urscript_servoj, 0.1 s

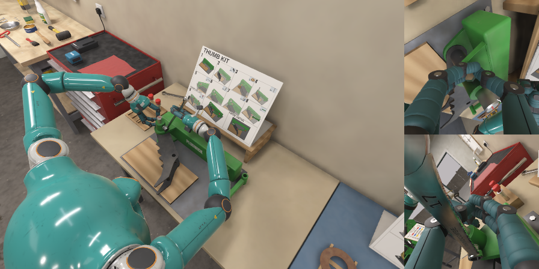R joints 72 15 -43 64 130 -42 61, 536 212 190, -1 100 0, 70 1 -71, 0, tips 0 -3 144, 12 4 147, -12 6 146. L joints 83 95 -73 115 -70 50 6, 471 271 127, 31 -42 -85, 80 -37 48, 0, tips 0 11 145, 12 5 141, -12 -15 147. Torso joints 472. Base. Camera 60 -404 900, 48 44 -75, 68 -73 0
servoj([1.2609, 0.2642, -0.7460, 1.1175, 2.2641, -0.7412, 1.0564]) # right
rq_move(255) # right
set_thumb([0.000, -0.003, 0.144]) # right
set_index([0.012, 0.004, 0.147]) # right
set_middle([-0.012, 0.006, 0.146]) # right
servoj([1.4484, 1.6522, -1.2727, 2.0017, -1.2250, 0.8790, 0.1084]) # left
rq_move(255) # left
set_thumb([0.000, 0.011, 0.145]) # left
set_index([0.012, 0.005, 0.141]) # left
set_middle([-0.012, -0.015, 0.147]) # left
set_torso([0.472])
set_base([0.000, 0.000, 0.0000])

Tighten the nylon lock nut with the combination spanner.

servoj([1.2786, 0.2367, -0.7664, 0.9988, 2.3480, -0.7755, 1.1906]) # right
set_thumb([0.000, -0.002, 0.143]) # right
set_index([0.012, 0.002, 0.146]) # right
set_middle([-0.012, 0.005, 0.146]) # right
servoj([1.4113, 1.7147, -1.2795, 2.0908, -1.3215, 0.7303, 0.1275]) # left
rq_move(254) # left
set_thumb([0.000, -0.013, 0.131]) # left
set_index([0.012, 0.012, 0.137]) # left
set_middle([-0.012, 0.009, 0.136]) # left
